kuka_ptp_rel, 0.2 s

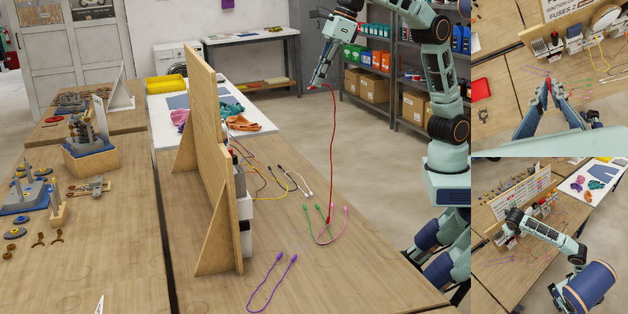R joints -38 12 7 55 -13 89 25, 452 323 548, 42 13 -90, 30 -96 0, 10. Torso joints 293. Base. Camera 365 1752 855, 22 -91 -34, -97 -20 -10

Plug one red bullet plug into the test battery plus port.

PTP_REL {A1 -4.61, A2 4.58, A3 1.51, A4 -5.73, A5 -3.53, A6 0.93, A7 2.75}
GRIP(0.0)
